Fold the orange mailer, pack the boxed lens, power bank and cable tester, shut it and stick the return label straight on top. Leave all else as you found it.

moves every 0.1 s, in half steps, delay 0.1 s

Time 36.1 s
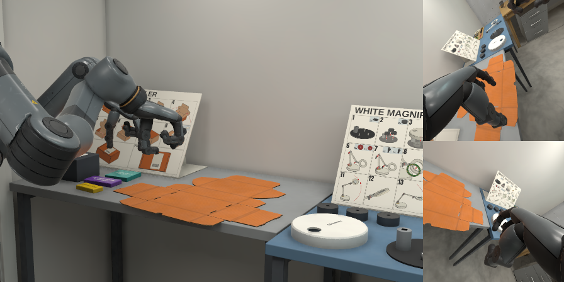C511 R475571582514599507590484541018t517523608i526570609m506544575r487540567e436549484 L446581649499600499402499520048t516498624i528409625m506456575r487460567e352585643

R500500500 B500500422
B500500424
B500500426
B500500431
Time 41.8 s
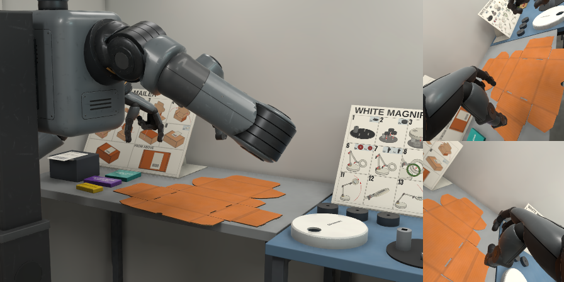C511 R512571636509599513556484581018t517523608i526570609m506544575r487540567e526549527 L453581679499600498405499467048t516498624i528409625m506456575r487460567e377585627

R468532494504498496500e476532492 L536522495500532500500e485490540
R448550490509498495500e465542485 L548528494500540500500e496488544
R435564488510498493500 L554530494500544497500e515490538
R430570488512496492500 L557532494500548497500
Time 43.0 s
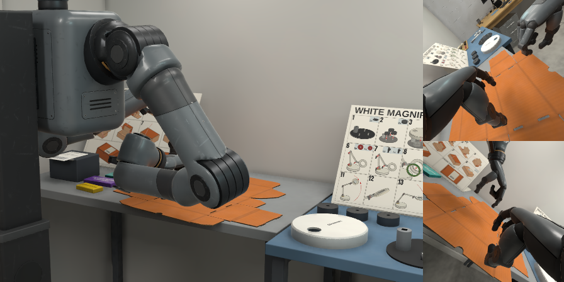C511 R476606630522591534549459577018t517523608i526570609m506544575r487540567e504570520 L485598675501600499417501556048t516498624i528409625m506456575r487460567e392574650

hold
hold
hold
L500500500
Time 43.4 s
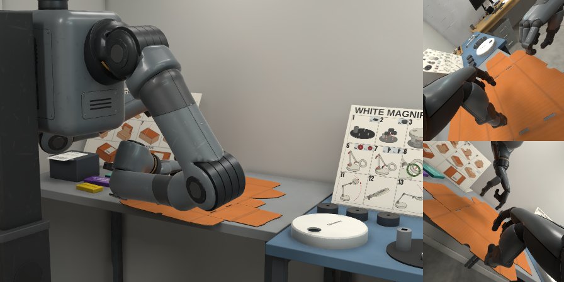C511 R474608630522591535548458577018t517523608i526570609m506544575r487540567e503571520 L487600674501600499421501561048t516498624i528409625m506456575r487460567e394573652

R501500499
R499512499506500497500 L500512500
R494532497512500492500 L500530500501500501500
R493544498515500489500 L500552500
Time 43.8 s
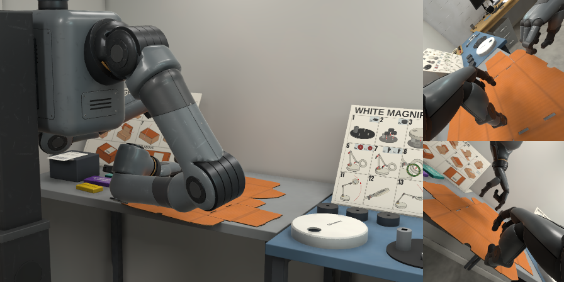C511 R474610630524589538547455576018t517523608i526570609m506544575r487540567e503571519 L487602674501600499421501561048t516498624i528409625m506456575r487460567e394573651

R493542498515500492500 L500568500503500503500
R493532498510498493500 L500566500504500504500
R496516498 L500552500
L500530500
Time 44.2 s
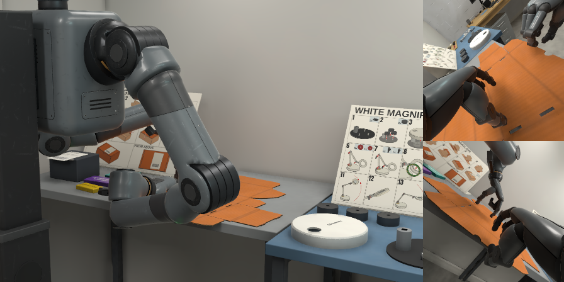C511 R472617630529584546544445571018t517523608i526570609m506544575r487540567e500572519 L487615675498600501421498561048t516498624i528409625m506456575r487460567e394574650

hold
L500502500
hold
hold
L500502500
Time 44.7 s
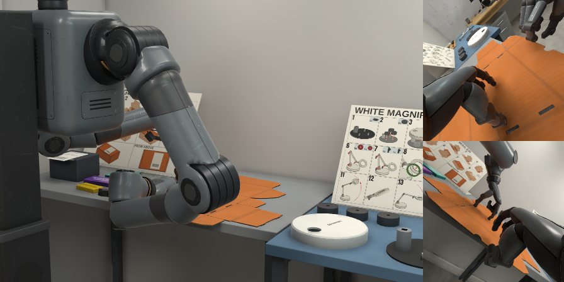C511 R472617630529584546544446572018t517523608i526570609m506544575r487540567e500572519 L487618675498600501421498561048t516498624i528409625m506456575r487460567e394574649

L500508500
L499512499
L500512500
L500518500
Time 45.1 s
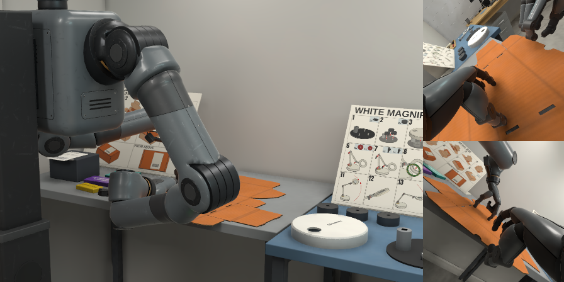C511 R472617630529584546544446572018t517523608i526570609m506544575r487540567e501572519 L487619674499600501421498561048t516498624i528410625m506456575r487460567e394574649

L499524501
L496530498
L490534492
L489534491
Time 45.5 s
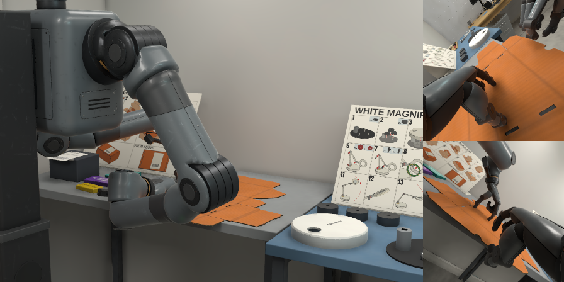C511 R472617630529584546544445571018t517523608i526570609m506544575r487540567e501572519 L488619674501600500421501561048t516498624i527411625m506456575r487460567e394574649

L489534491i500498500
hold
Lt501500500i500497500
hold
R503510503e505500506 L490536492t502500500
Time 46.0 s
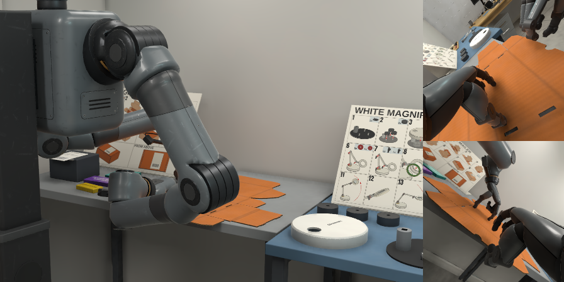C511 R472617630529584546544445571018t517523608i526570609m506544575r487540567e501572519 L487619674502600500420501560048t516498624i527411625m506456575r487460567e393575648

R506526503504500499500 L490538492i500496501
R511530509 L490540492
R516524518503502500500
R520506525499502501500 Lt502499500i500495500
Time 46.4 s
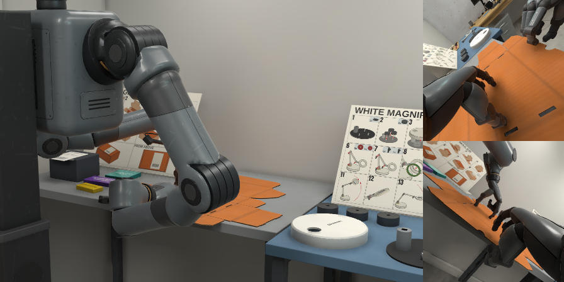C511 R473622631530583548543444570018t517523608i526570609m506544575r487540567e501572521 L487619674502600500420502560048t516498624i527411625m506456575r487460567e393575648

R519484524493502504500 L490542492
R517470519487504509500 Li500494500
R516466518479506513500t500501500
R517466519475508517500 Lt503499500
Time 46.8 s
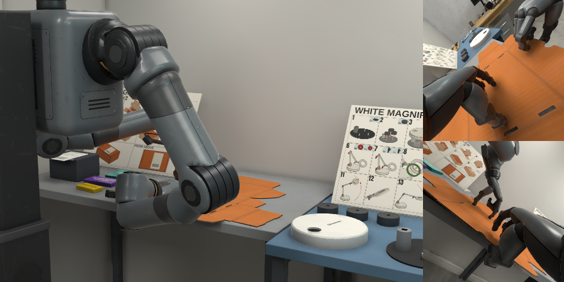C511 R476620635528586543547449572019t517522608i526570609m506544575r487540567e501573523 L487619674502600500420502560048t516498623i527411625m506456575r487460567e393575648

R519464524474510518500e500510530 Li501494499
R524464530474510518500t500503499 Lt503500500
R532464536474508518500
R535468541482506513500
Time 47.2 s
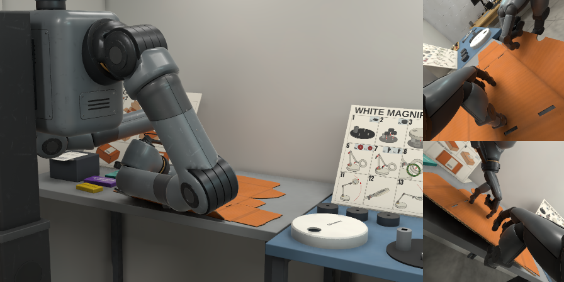C511 R479613638518595524557470577019t517521608i526570609m506544575r487540567e501575528 L487619674502600500420502560048t517498623i527410625m506456575r487460567e393575648

R537474547t500504499 Li501494500
R540482547501502499500t500504498
R543492545507500493500t500505498
R549502534507500493500e519490512
